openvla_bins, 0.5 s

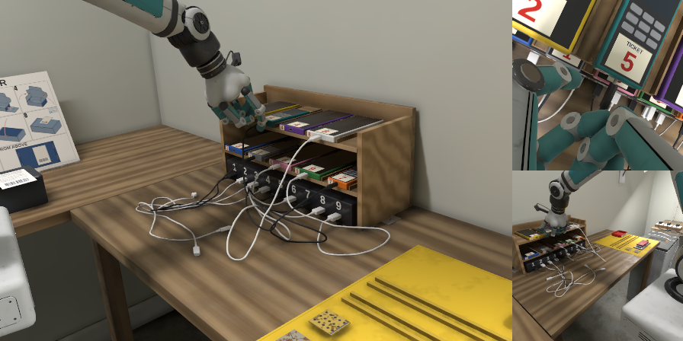R -11 -99 1104, 49 71 50, 28 42 -86, 34, tips 0 -37 147, -21 7 89, 14 19 147, 15 2 113, 9 -6 116. Base. Camera 459, -7 -94 -34

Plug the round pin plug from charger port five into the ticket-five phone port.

128 128 128 128 127 127 39 128 129 128 128 128 128 128 128 128 128 128 128 128 128 128 128 128 128
